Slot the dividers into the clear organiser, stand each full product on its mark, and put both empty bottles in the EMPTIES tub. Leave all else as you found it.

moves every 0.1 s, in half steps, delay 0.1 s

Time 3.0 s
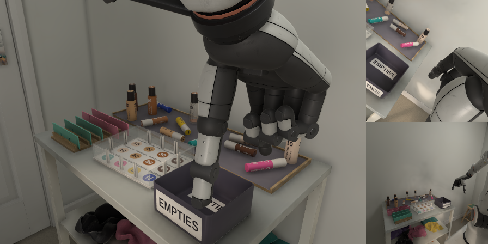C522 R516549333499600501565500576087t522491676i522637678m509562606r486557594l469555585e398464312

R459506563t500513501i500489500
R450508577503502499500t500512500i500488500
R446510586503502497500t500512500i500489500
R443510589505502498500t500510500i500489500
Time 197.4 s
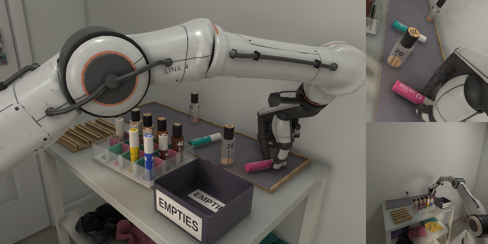C522 R555593412500600500473500596005t522547676i523585677m509562599r486557588l470556579e474520341

Rm500500496r500501496l500501497
R498496499m500500496r500501496l500501497
R498490499
R498480499m500500496r499501496l500501497
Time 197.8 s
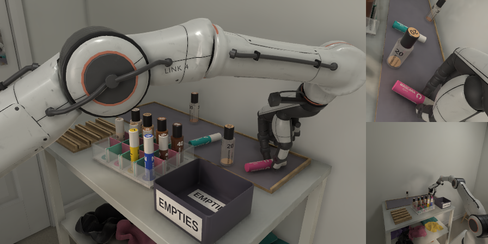C522 R555591412500600500473500596005t522548676i522585677m509562594r486558583l470558575e474520341

R496462499
R494446498m500501497r499502498l500501498
R490432498500502496500
R485428500500502494500m500502498r500502499l500501499
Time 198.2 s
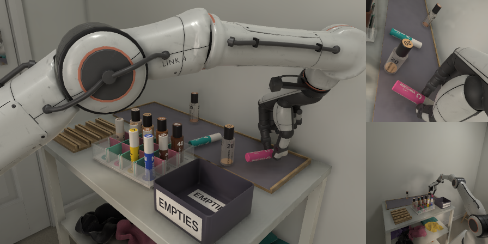C522 R555582412502600500474500596005t522548676i522585677m509563590r486559580l469559573e472517340

R471422501500502489500
R461424501498504484500
R447434503496506479500
R441448502495506474500
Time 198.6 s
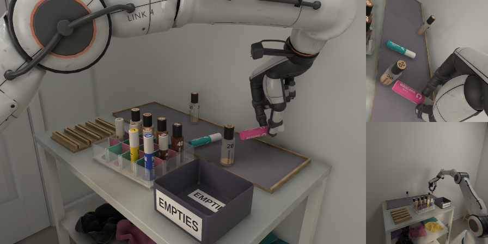C522 R548566412513599498477505597006t522548676i522585677m510564589r486560580l469560572e458501338

R435456502496504473500
R428458503495504470500
R423462504494504467500
R423464504494504467500
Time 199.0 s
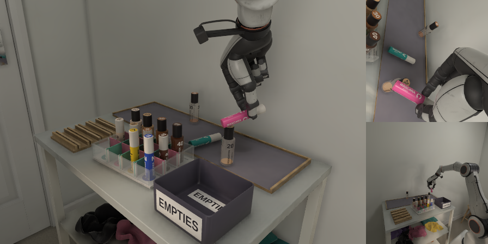C522 R534558413535593493483513598006t522548676i522585677m510564589r486560580l469560572e434485331

R421464505494504467500
R423468504496502468500
R421472503496502468500
R422474501497502469500
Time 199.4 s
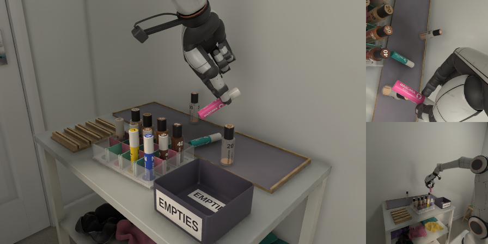C522 R516550414560579488491522597006t522548676i522585677m510564589r486560580l469560572e413478320

R421476503499502470500
R421480503499502470500
R428486503500500472500
R435490502502500473500
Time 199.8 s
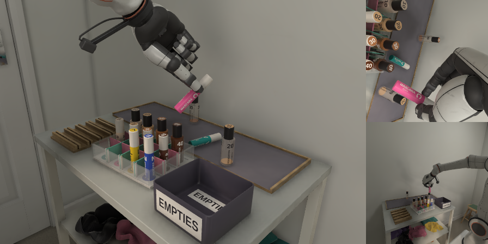C522 R502546414575565488496523597006t522548676i522585677m510564589r486560580l469560572e401477307

R440492500503502475500
R439494501505502476500
R442498500505502476500
R441500502506502474500
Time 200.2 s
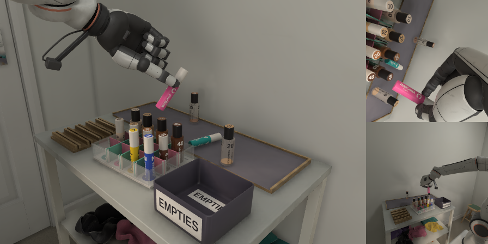C522 R490544415586550489501520598006t522548676i522585677m510564589r486560580l469560572e398478297

R439502501508502475500
R439502501509504473500
R436504503509504471500
R431508505510506470500
